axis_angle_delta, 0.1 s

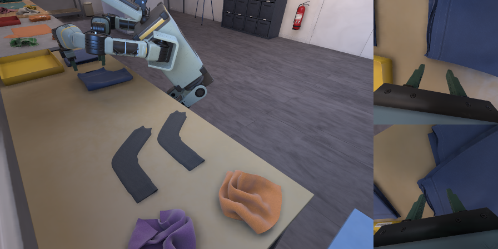R 461 30 91, 17 -10 -98, -43 89 -17, 53. L 616 105 96, 2 -19 -98, -45 88 -18, 54. Base. Camera 119 1470 626, -12 -78 -61, -99 15 0

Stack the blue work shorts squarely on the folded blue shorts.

right position: -1.2 1.9 0.0; rotation: -0.73 0.61 -0.32 3.1; gripper: 5.6
left position: 0.1 2.2 -0.1; rotation: 0.16 -0.94 -0.30 1.7
base: 0.0 0.0 0.0
